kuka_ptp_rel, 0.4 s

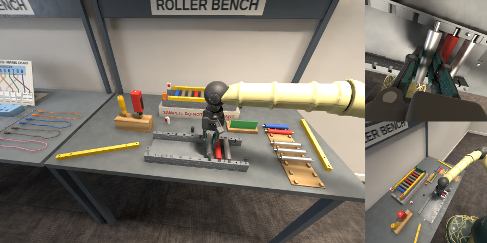R joints 108 29 79 115 104 82 -105, 611 23 79, -1 -1 -100, 14 -99 1, 23. Torso joints 531. Base. Camera 134 21 543, 77 20 -61, 25 -97 0

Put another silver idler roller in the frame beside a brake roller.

PTP_REL {A1 -0.65, A2 -0.06, A3 -0.67, A4 0.23, A5 -0.96, A6 -0.74, A7 0.24}
GRIP(0.0)
